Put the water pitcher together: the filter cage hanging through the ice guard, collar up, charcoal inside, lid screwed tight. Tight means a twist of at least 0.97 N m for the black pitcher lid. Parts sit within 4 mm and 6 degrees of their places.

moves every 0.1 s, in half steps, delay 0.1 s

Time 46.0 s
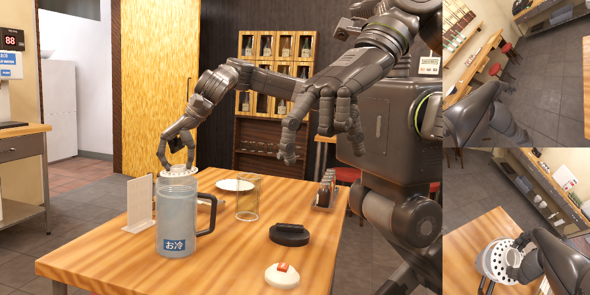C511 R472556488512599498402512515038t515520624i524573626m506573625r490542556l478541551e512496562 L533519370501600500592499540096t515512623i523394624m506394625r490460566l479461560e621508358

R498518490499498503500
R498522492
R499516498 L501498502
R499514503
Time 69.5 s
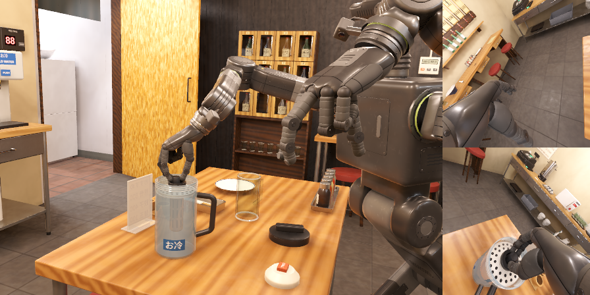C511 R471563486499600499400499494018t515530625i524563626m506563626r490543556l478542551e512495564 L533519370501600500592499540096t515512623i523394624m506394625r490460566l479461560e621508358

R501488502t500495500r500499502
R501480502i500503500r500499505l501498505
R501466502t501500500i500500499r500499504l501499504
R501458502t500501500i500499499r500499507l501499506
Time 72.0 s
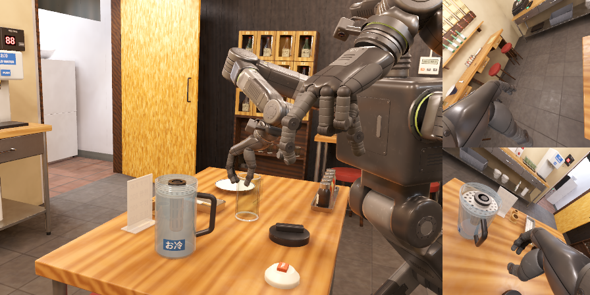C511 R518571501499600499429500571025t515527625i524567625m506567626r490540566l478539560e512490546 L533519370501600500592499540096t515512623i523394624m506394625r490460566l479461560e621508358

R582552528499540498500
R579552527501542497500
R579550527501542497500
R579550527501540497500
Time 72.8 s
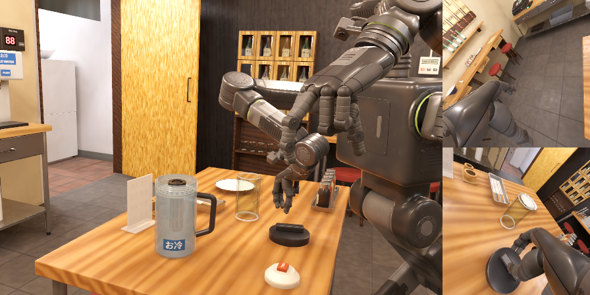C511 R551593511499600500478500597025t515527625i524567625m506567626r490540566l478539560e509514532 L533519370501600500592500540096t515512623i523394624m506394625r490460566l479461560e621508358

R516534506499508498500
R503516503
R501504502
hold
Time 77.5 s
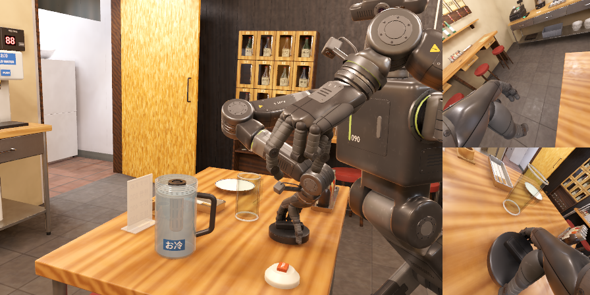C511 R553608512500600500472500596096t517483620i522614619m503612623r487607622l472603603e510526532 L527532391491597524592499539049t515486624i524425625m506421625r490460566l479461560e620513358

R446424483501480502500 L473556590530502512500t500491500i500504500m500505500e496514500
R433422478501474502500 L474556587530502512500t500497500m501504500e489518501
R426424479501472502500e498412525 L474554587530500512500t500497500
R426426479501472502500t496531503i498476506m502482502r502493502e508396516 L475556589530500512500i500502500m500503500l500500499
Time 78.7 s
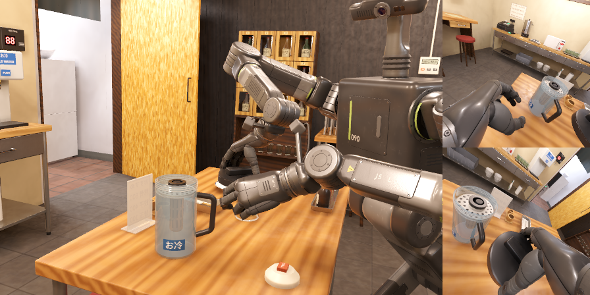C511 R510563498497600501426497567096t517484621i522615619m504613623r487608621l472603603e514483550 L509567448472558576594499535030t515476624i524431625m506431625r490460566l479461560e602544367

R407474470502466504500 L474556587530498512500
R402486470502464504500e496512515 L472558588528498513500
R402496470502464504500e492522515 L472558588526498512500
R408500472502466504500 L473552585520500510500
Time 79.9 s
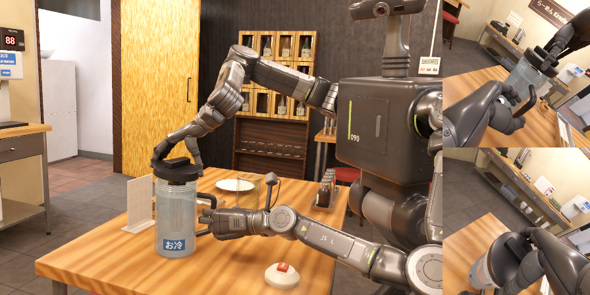C511 R471559486493600502403493524096t515483621i522615619m504613623r488608621l472603603e513487553 L497588482466529589594500535030t515476624i524431625m506431625r490460566l479461560e597579398

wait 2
R504496498 L501498497
R505496497
hold
L502498499
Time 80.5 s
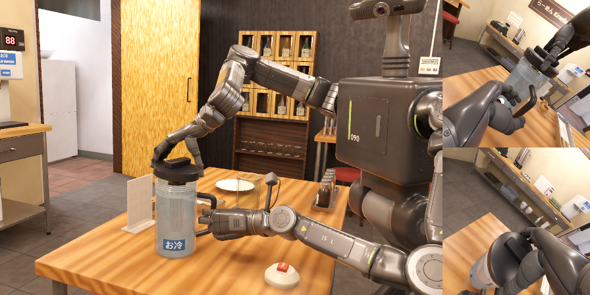C511 R472559485493600502403493524096t515483621i522615619m504613623r488608621l472603603e513487552 L497588482466529589593500535030t515476624i524431625m506431625r490460566l479461560e597579398

Rt497525503i497473507r502490502
hold
R503498501 L503498501
R503502501
R504506500 L502498504
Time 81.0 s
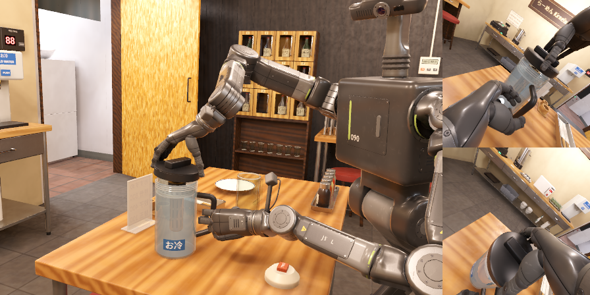C511 R472559485493600502403493524096t516483621i522614619m504612623r488607621l472603603e513487552 L497588482466529589593500535030t515476624i524431625m506431625r490460566l479461560e597579398

R504510500503500501500 L501496506
R504510500 L501498506
R501506502 L501498506
R498502501i496472506 L501498506
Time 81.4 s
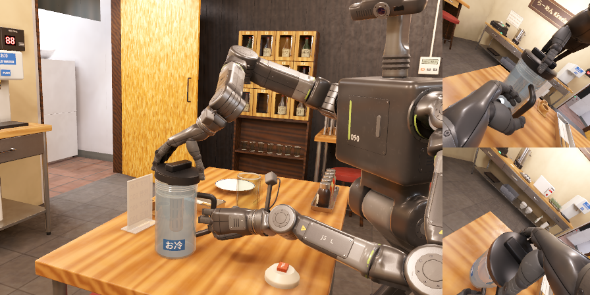C511 R472561485493600503403492524096t516483621i522614619m504612623r488607621l472603603e512488552 L497588483466529589593500536030t515476624i524431625m506431625r490460566l479461560e596579399

R496502502 L501496506
R498504501499500498500 L500498504
R498504501497500495500 L500498504
R498504501497500493500 L500498504
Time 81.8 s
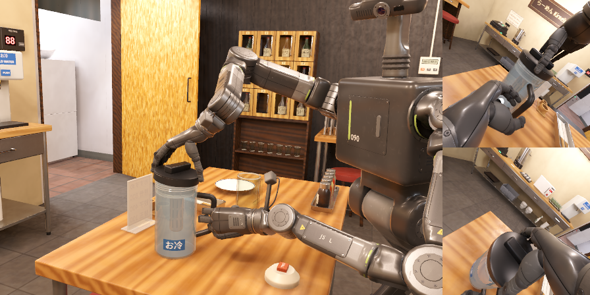C511 R472562485494600503403493524096t516483621i521614619m504612623r487607622l472603603e512489552 L497588484466529589593500535030t515476624i524431625m506431625r490460566l479461560e596580400

R501504502498500492500 L501498506
R501504502498500490500 L500498504t500499500
R500504500498500490500 L500498504t500494500i500504500m500504500
R503506501 L500498504
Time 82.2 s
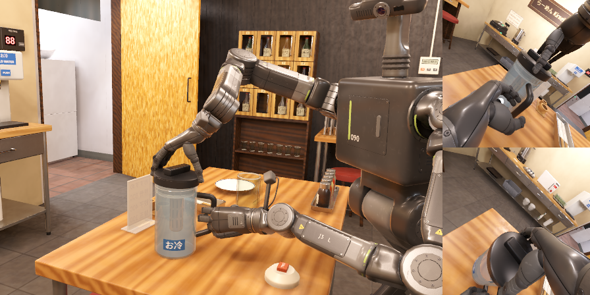C511 R471564486500600501403500524096t516483621i521614619m504612623r487607622l472603603e512490553 L497588485466529589593500535029t515475624i524431625m506431625r490460566l479461560e596580400

R503506501498500496500 L500498504t500495500i500505500m500504500
R503506501 Lt500496500i500505500m500505500
Lt500496500i500505500
Lt500496500i500505500m500505500
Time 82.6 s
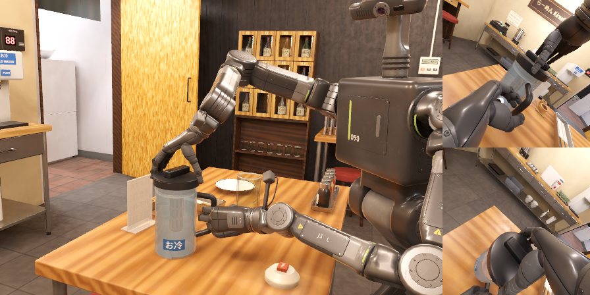C511 R471565486503600500403503524096t516483621i521614619m504612623r487607621l472603603e512491553 L496588486466529589593500535017t515469624i524438625m506437625r490460566l479461560e595580401

Lt500496500i500505500m500502500
Lt500493498i499503499m500503499
Lt502480492i498509496m499509495r500500498l500500498
R504504500500510500500t496526503i497472507r503490502 Lt504468484i497515493m499515492r500500497l501500497
R502504499500542500500 Lt504466483i497517493m499516492r500500497
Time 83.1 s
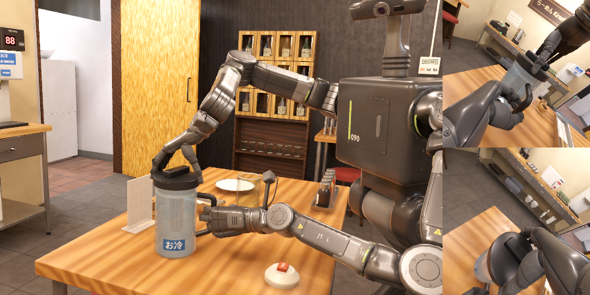C511 R471565486503600500403503525096t516483621i521614619m504612623r487607621l472603603e512491553 L496587486466529589594500535011t515465624i523440625m506439625r490460565l478461559e595580401

R502504499500574500500 Lm499516492r500500497l501499497
R504504498500592500500 L502498499r500500497
R502504499500596500500 Lt505468484i498517493m499517492r500500497l500500498
R502504499502598499500 Lr500500497l500500498
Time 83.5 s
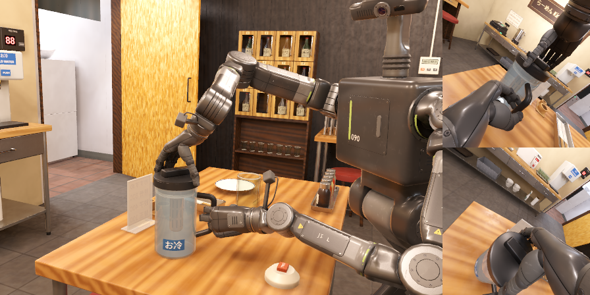C511 R471565485502600498428503570096t516483621i521614619m504612623r488607621l472603603e511494539 L496587486466529589593500535010t514464624i523441625m505439625r490460561l479460555e595580401

R502504499502592499500
R502504499500580500500 Lr500499497l500499498
R503504501500560500500t497518503i497480506m501487502r502493502
R503504501500532500500t499505501i499494502m500496501r501498501
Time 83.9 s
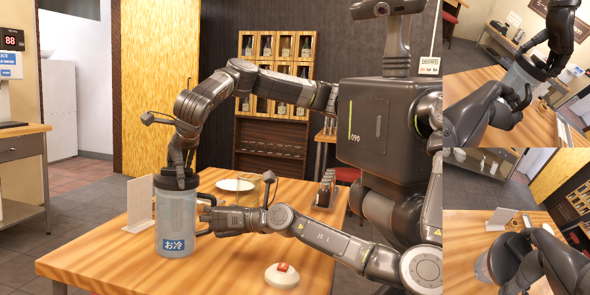C511 R471565485501600498480503598096t515483621i521614619m504612623r488607621l472603603e511500528 L496587486466529589593500536010t514464624i524441625m504439625r490459558l479460553e595580401

R503504501500510500500t500499500i500501500m500501500r500501500 Lr499499499l500499499
R503504501500498500500t500499499i500501499m500501499r500501499l500502499
R503502501500490500500t500499499i500501499m500501499r500502499l500503498
R502502499500468500500t500498498i499501498m500502498r500502498l500503498 Li497517493r500499499l500499499
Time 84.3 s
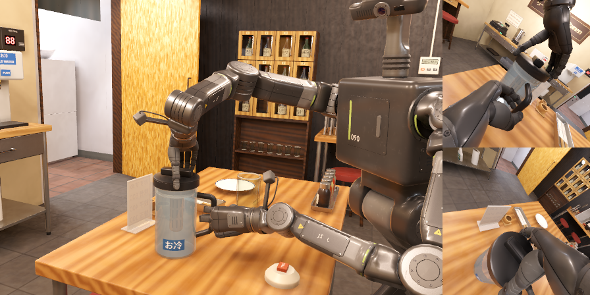C511 R471565485502600498487503599096t516480620i522617618m504614622r487609621l472605602e511500528 L496587486466529589593500535010t514464624i524441625m504439625r490458557l478459552e595580401

R502500499500444500500t499495497i500505496m500506495r500508495l500507495
R503498501500422500500t500491493i500509493m500506494r500511493l500510492e499464551
R505496502498404501500t499494496i500506496r500509494
R504496500498398501500t497499498i500501500r500505496l500506495
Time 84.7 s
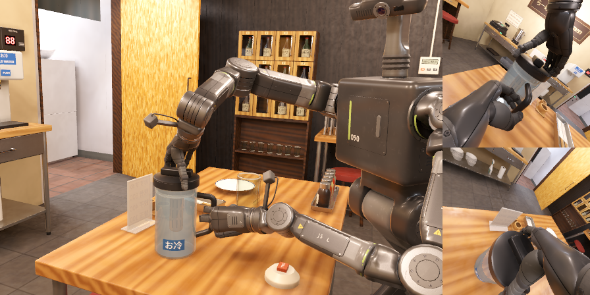C511 R471566485503600499445503584096t516472615i521624612m504620617r487619615l472613595e511494537 L496587486466529589593500535010t515464624i524441625m504439625r490458556l478458551e595580401

R503496501500396500500t499502500i500496503
R503498501500394500500
R503498501498394501500
R503498501498398501500
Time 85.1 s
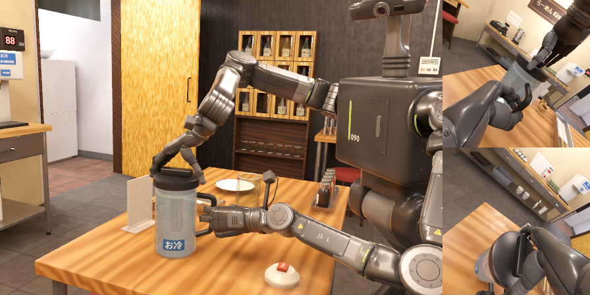C511 R472566485503600501405503532096t515474615i521621614m504621616r487621612l472618592e511492550 L496587486466529589593500535010t515464624i524441625m504439625r490458556l478458551e595580401

R503496501500398500500t501503502i500496502m500497502r500497502l500496503
R501498502500398500500t501505504i500495504m500495504r500496503l500495504e514512573
R500498500497402499500t501504503r500496503l500495504e515504555
R498498501497416499500i500501499m500495503r500496503l500496504
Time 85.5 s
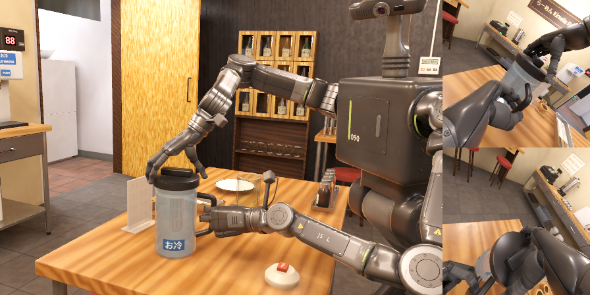C511 R472566485502600503413503451096t515477617i521618617m504618619r487618614l472613595e514493570 L496587486466529589593500536010t515464624i524441625m504439625r490458556l478458551e595580401

R498496501498434501500t500501500m500495503r500495503l500494505
R500498500498466501500t500501500i500502498m500495503r500495503
Rt500503501m500495503r500495503l500496503
R502498499499502498500t500503502i500501499m500501499r500496503l500494504
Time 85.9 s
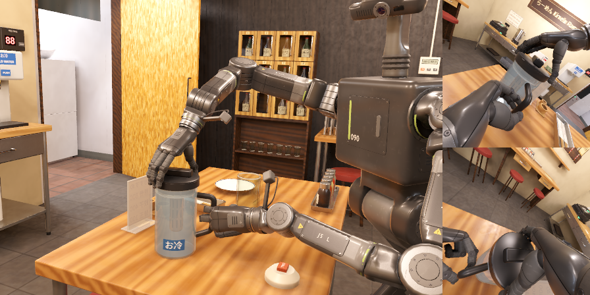C511 R472566485501600503438502422096t515479618i521619616m503613622r487613618l472607600e515495573 L496587486466529589593500535009t515464624i524441625m504439625r490458556l478458551e595580401

R502498499499510498500t500502502r500496503 Li497518492r500499500
R502500499500536500500t500510503i500495502m501494501r501500500l500502498e496502491
R500498500502562499500t501524506i499488505m500489503r500501499
R499498498500580500500t502535505i499483506m500486503
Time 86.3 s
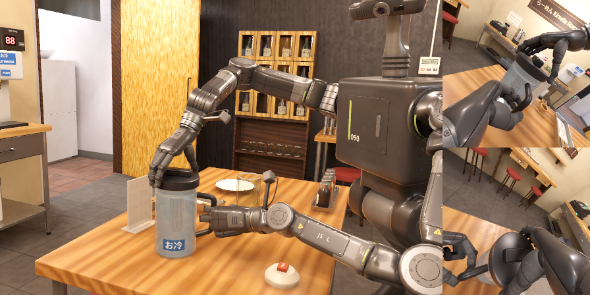C511 R472566485502600502426503433096t514482619i521617616m504614621r488610620l472604603e514495572 L496588486466529589593500536009t515464624i525441625m504439625r490457556l478458551e595581401

R499498498501592502500t502533505m500485503
R497498499501600502500t501533504i500486505m500483503r500499501l499503498
R497498499503602501500
R496498500503602501500
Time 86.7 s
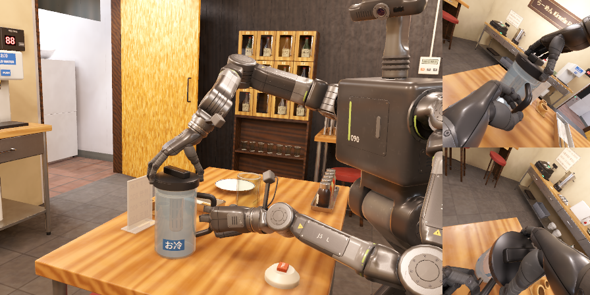C511 R472566485503600501402503482096t515485621i521615617m504614621r487611619l472604602e513493563 L496587486466529589593500536009t515464624i525441625m504439625r490457556l478458551e595581401

R496500502501600502500i499485505r500494502
R496500502501602502500
R495500504502600499500r500496501
R496500506502602499500
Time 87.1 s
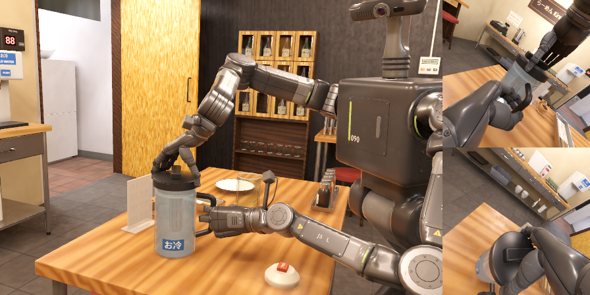C511 R471566485503600498419503559096t515486621i521615617m504615621r487610620l472605602e510495542 L496587485466529589593500536009t515464624i525441625m504439625r490457556l478458551e595581401

R499500507503600501500
R501500506503592501500t500531503i500483506m500481504r501495501 Lt504469485i495519492
R500500504503576501500t499530503r501494502
R502500504503552501500t499515503i500491504m500490503r501497501l500501499
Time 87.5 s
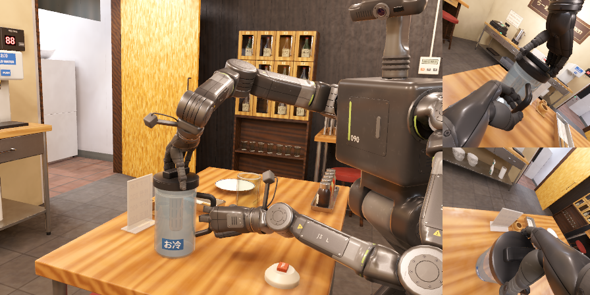C511 R470566485502600497467503594096t515486622i521616617m504616622r487611620l472605602e511499532 L496587485466529589593500535009t514464623i524441625m504439625r490457556l478458551e595581401

Rt500499500i500499500m500499500r500500501l500500501
R502500504502504499500t500499499i500500499m500500499r500501499l500501499
R502500504502496499500t500499499i500501499m500501498r500502499l500503498
R501500502503482501500t500500499i500502498m500502498r500503498l500504498
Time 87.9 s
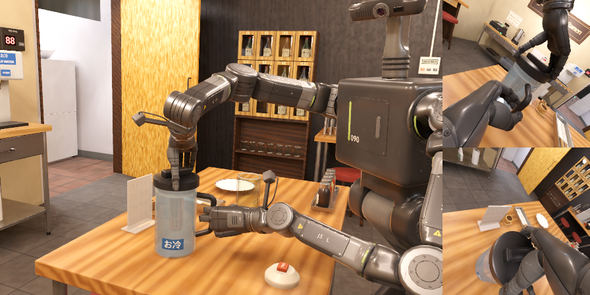C511 R470566486502600497488503599096t515483620i521617616m504617621r487612620l472605602e511502528 L496587486466529589594501535010t513464623i521440625m504439625r490457556l478458551e595581401

R502498499501460502500t500498499i500503498m500503498r500503498l500503498
R503498501500436500500t500492496i500507495m500505496r500509493l500508494 L503500501499500498500
R503496501500414500500t501489492i500506496r500507495l501507495e498466552
R502496499500400500500t500490493i500503499m500502498r500505496l499510492
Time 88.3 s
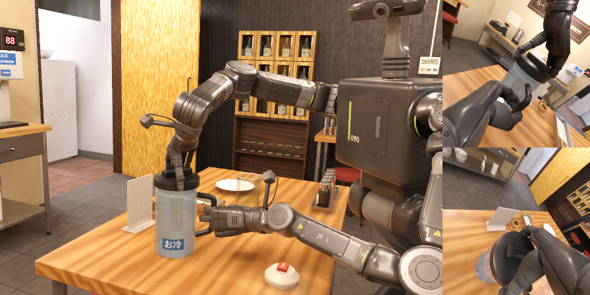C511 R470566486502600498455502589096t516478618i521623612m504621617r487618615l472611598e510497535 L496587486466529589594500535010t513464623i521440625m504439625r490457556l478458551e595580401

R504496498500394500500t499497497i500499501m500500499
R504498500500396500500i500497503m500499500
R504498500500396500500t500502501i500496503r501500500
R504498498497398499500
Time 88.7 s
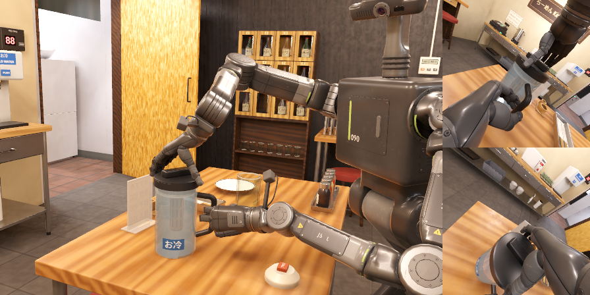C511 R471566485503600500409502542096t515472613i521623613m504621616r487621613l472618592e511493548 L497587486466529589594500535010t513464623i521440625m504439625r490457556l478458551e595580401

R504498500497398499500
R504496500498398501500e515508579
R503496501500400500500
R503498501499406498500e514504549
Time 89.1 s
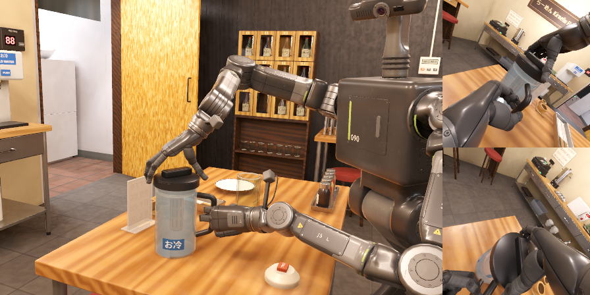C511 R472566485502600503408503461096t515473614i521620615m504621616r488621613l471618592e514495568 L496587486466529589594500535010t513464623i521440625m504439625r490457556l478458551e595580401

R501496502497422499500
R500496500496446502500
R500500500498474501500
hold
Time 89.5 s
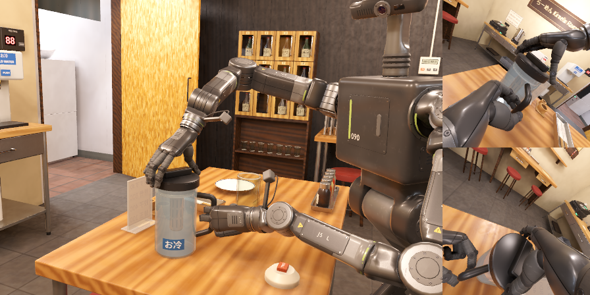C511 R472566485501600503438503422096t515473614i521620615m504621616r488621613l471618592e515497573 L496587486466529589594500535010t513464623i521440625m504439625r490457556l478458551e595579401

hold
hold
R500496500499502498500t500495497i500495503m500495503r500495504l500495504
R499494503499504498500
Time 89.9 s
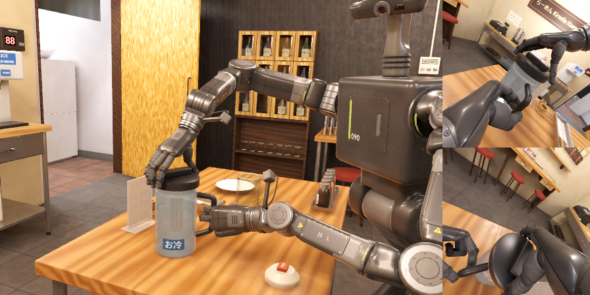C511 R472566485501600502438503421096t515472613i521619615m504620617r488620614l472617593e515497573 L496587486466529589594500535010t513464623i521440625m504439625r490457556l478458551e595579401

R499494503500506500500i500496503m500495503r500494504l500495504
R501496502501506502500i500497502m500496503r500493504l500496504
R502498499500506500500i500497503m500496503r500494503l500494505 Lt504469486m501518491
R502498499500510500500i500496503m500496503r500494503
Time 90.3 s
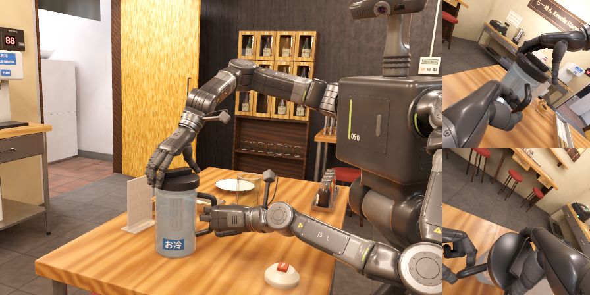C511 R471566486501600502435503424096t515468611i521614619m504614621r488612619l471610598e515496574 L496587486466529589594500535010t513464623i521441625m504439625r490457556l478458551e595579401

R502498499500534500500i500495503m500495503r500495503l500496503
R502498499502562499500i500498501m500495503r500495502l501494504
R502498499502582499500m500494502r500495501 L502500499t504469485m500516492
R500500500501592502500m500494502r500495500
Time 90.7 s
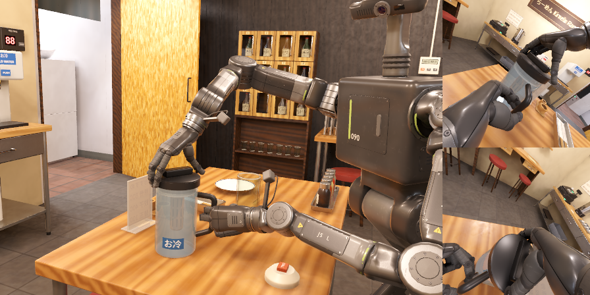C511 R471566486503600502415503447096t515468611i521612621m504609624r488606622l472604602e514494571 L497587486466529589594500535010t513465624i521441625m506439625r490457556l478458551e595579401

R498498501501598502500t500502501i500497501m500499500r500498500l500499500
R498500501500602500500t500512507i500490503m499496500r500498501l500501500
R500500500500602500500t501524512i500483505m499492501r500498501
R502500499500602500500t501530511i499481504m500489501r499494501
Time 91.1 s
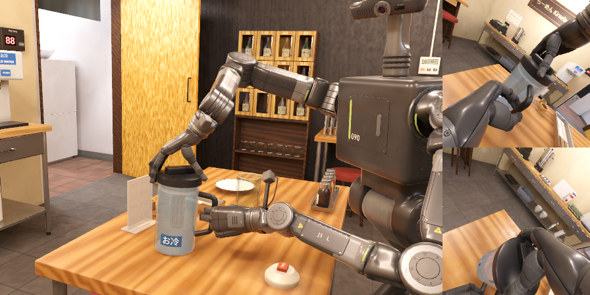C511 R470566486503600500401503514096t515474616i521605623m504606625r488606621l472602603e512492558 L497588486467530590594500535009t512465623i521441625m507439625r490457556l478458551e595579401

R503500501502600499500t502527508i499485503m500488502r499492502l500499501 Lt507469485i499517492
R503502503501602497500t499533506i499477504m500478500r500493502l500495503
R505504502501602497500t497534505m501477500l500492504
R507504501502600499500t495533505i499475504m501476500r500491502l500499501
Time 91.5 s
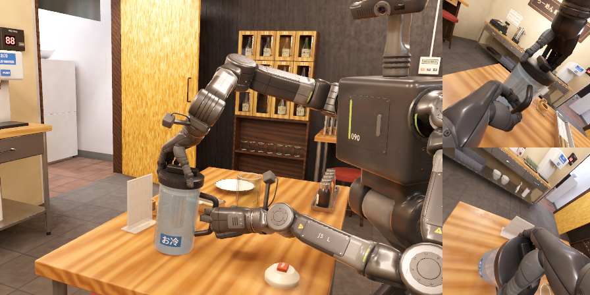C511 R469565486502600498442503581096t519481620i521603625m504607625r488608621l472601604e511496538 L497588485467530589594499535009t511465623i521442624m507440625r490457556l478458551e595579400

R507506501502592499500t493533504l501499501
R507508501499578498500 Lt509467485i500515493
R509508500499552498500t495516504i499488503m500488501r500496501l500499500
R509508500501522497500t500500499i500499500m499500500r500501500l499500500
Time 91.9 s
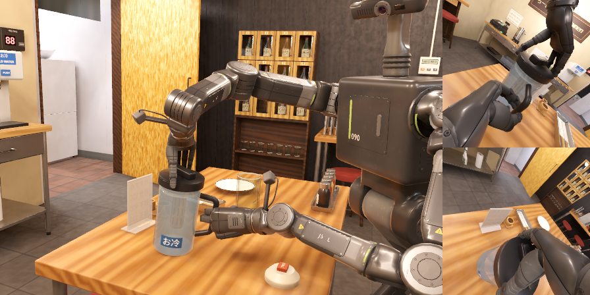C511 R469565486500600497493503600096t520480620i522603625m504607625r488607621l472600605e511501528 L497588485467530589594499535009t513466624i523443624m507440625r490457556l478458551e595579400

R509508500501502497500t500499499i500501500m500501499l499502499
R506508499501496497500t499499499i500501500m500502499r500502499
R505506497501482497500t498499499m500502498r500502498l500502499
R505504497499460498500t497499499i499500500m500503498r500503498l500503498
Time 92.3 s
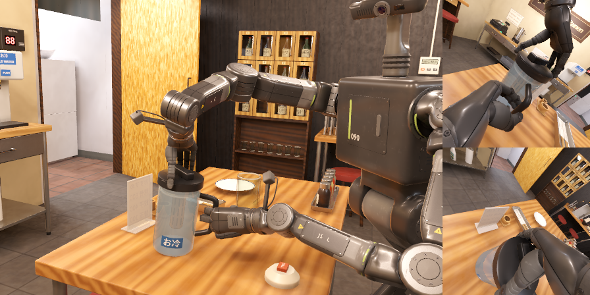C511 R470566486500600498490502599096t523476618i523608623m504609623r488609620l472601604e511501527 L497588486467530589594499535010t513466624i523443624m507440624r490457556l478458551e595580401

R505504497499434498500t495496497i498511494m500508495r500509495l500512492e497470537
R506502499499412498500t491493494i498514491m500511494r500511493l500513491 Lt508466484
R506500499499400498500t490493493i498514490m500509495l500511492
R504496498499396498500t495497497i500506495l500505496
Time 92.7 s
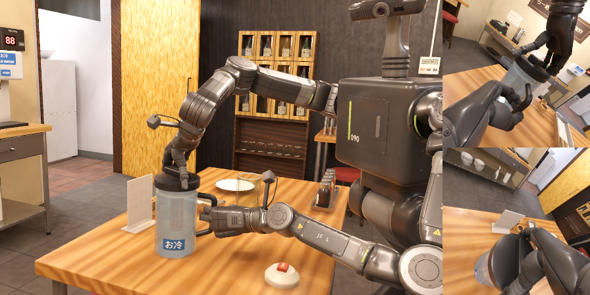C511 R470566486502600499438502578096t516469612i521620616m504619617r488620613l472613596e511495538 L496588486466530589594500535010t515466624i524442624m507440624r490457556l478458551e595580401

R504498498499394498500t499503502i500501499l499504496
R504498498499394498500t501504503i501498501l499504496
R504498500498398501500t501503502l499504497
R506498499498398501500t501502501
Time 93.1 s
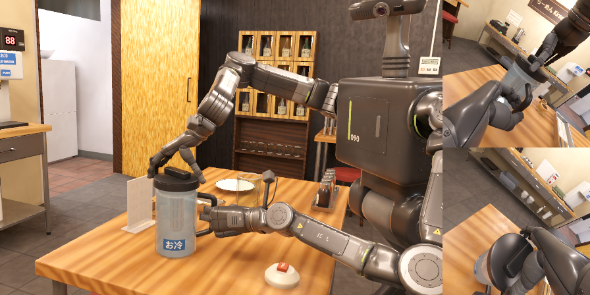C511 R470566486503600501401503514096t515472614i521621615m504621616r488621612l472615594e511492555 L496588486466530589594500535010t515466624i524442624m507440624r490457556l478458551e595580400

R506498499499398498500
R504498500499400498500l500501499e515512575
R503498501497408499500
R501496502498422501500
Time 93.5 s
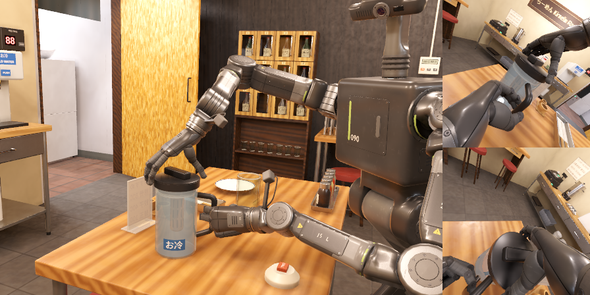C511 R471566486502600503416504446096t515473614i521620615m504621616r488621612l471618592e514495570 L496588486466530589594500535010t515466624i524442624m507440624r490457556l478458551e595580400

R500496500498444501500
R499496498497474499500
hold
R502498499
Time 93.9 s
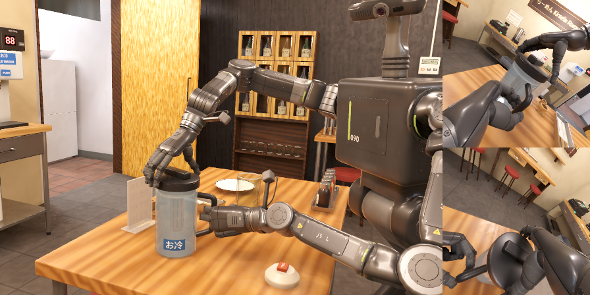C511 R471566486501600503432503427096t515473614i521620615m504621616r488621612l471618592e515497573 L496588486466530589594500535010t515466624i524442624m507440624r490457556l478458551e595580400

hold
Rt500502501i500499501m500497501r499498502l500498502
R504498498500502500500t500505503i500496503m500495503r499496503l500496504
R505498497500504500500m500495503r500495503l500495504
R505498497500504500500i500495503m500496503r500495503l500495504
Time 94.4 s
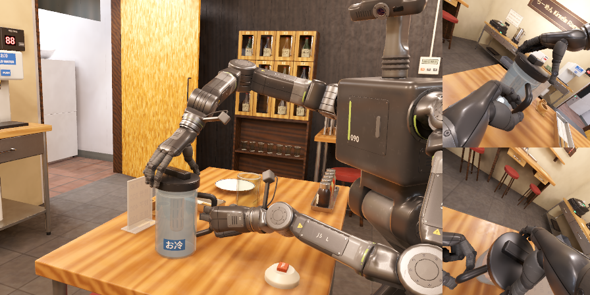C511 R471566486502600502431503428096t515477616i521617617m504617619r487618615l472614595e515497573 L496588486466530589594500535010t515466624i524442624m507440624r490457556l478458551e595580400

R504498498500504500500i500495503m500496503r500495503l500495504
R502498499501506502500i500496503m500496503r500496503l500495504
R502498499501510502500t500496498i500501499m500495503r500496503l500495504
R502500499500536500500m500495503r500496503l500495503
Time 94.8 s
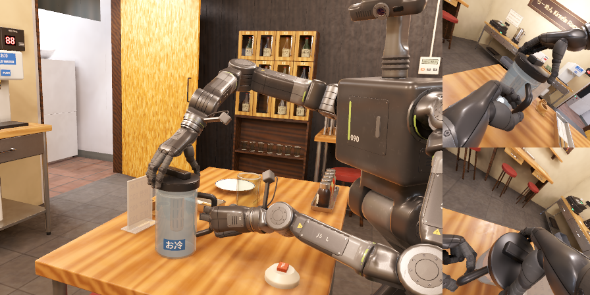C511 R471566485501600503428503431096t515477617i522614619m504612622r488612619l472608600e515496573 L496588486466530589594500535010t515466624i524442624m507440624r490457556l478458551e595580400

R502500499500568500500t500505502i499496502m500498500r500495503l500497502
R501498497500590500500t500520507i499489505m500495500 L502498499
R499498498500604500500t501533508i499482506m499491500
R497498499500610500500t502535507i500481505m499487502r500494501
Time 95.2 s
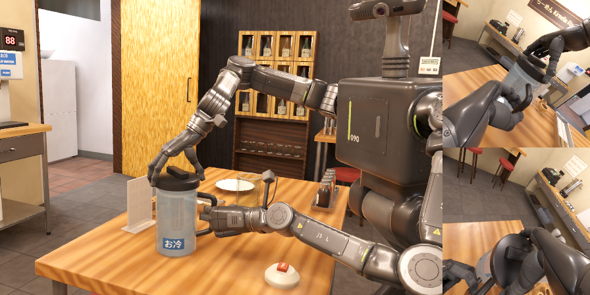C511 R471567485503600501401503483096t514481619i521612620m505612622r487609621l472605602e512494563 L496588486467530589594500535010t515465624i524442624m507440624r490457556l478458551e595580400

R497498499501610502500i500480505m499485502r500491502
R498498501503610501500
R500500500503610501500t500532505m500485502
R503500501503612501500t499532505r501493502
